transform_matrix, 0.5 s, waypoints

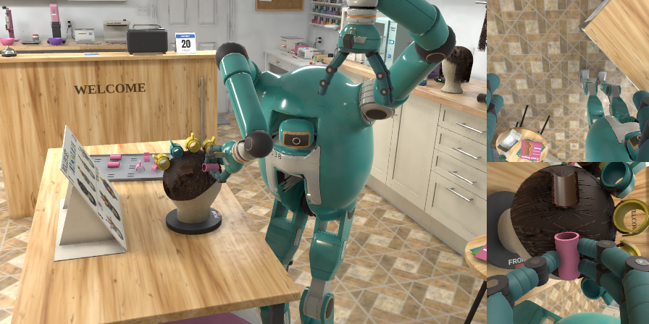R 399 -119 212, -26 -82 -52, -36 -42 84, 15, tips 0 -16 143, 12 16 146, -12 17 146. L 467 314 497, 0 0 -100, 0 -100 0, 126, tips 0 75 145, 12 -74 147, -12 -74 147. Base. Camera 1510 698 722, -79 -51 -34, -55 84 2
right matrix: 0.898 -0.356 -0.259 0.399 -0.400 -0.415 -0.817 -0.119 0.183 0.837 -0.515 0.212; gripper: 0.015; thumb: 0.000 -0.016 0.143; index: 0.012 0.016 0.146; middle: -0.012 0.017 0.146
left matrix: 1.000 0.002 0.001 0.467 0.002 -1.000 0.003 0.314 0.001 -0.003 -1.000 0.497; gripper: 0.126; thumb: 0.000 0.075 0.145; index: 0.012 -0.074 0.147; middle: -0.012 -0.074 0.147
base: 0.000 0.000 0.000

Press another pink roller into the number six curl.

right matrix: 0.898 -0.357 -0.258 0.400 -0.400 -0.417 -0.816 -0.115 0.183 0.836 -0.518 0.213; gripper: 0.024; thumb: 0.000 -0.020 0.144; index: 0.012 0.022 0.147; middle: -0.012 0.022 0.147
left matrix: 1.000 0.001 -0.001 0.468 0.001 -1.000 0.003 0.315 -0.001 -0.003 -1.000 0.496
